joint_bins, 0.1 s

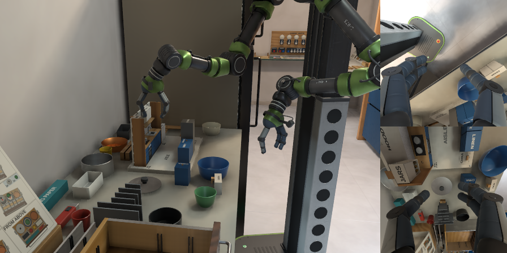R joints -34 31 75 -26 -76 -133, 620 92 260, 0 7 -100, -98 22 1, 55, tips 0 -37 146, 12 35 146, -12 35 147. L joints -50 -54 132 -41 -74 -91, 173 222 149, 0 0 -100, 87 49 0, 65, tips 0 42 145, 12 -40 146, -12 -41 147. Torso joints 838. Base. Camera 597 1382 640, -9 -94 -32, -100 10 0

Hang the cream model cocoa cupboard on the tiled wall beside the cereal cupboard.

121 122 130 127 131 137 111 128 128 128 128 128 128 128 128 128 128 128 128 128 128 128 131 128 128 128 128 128 128 128 128 128 128 128 128 128
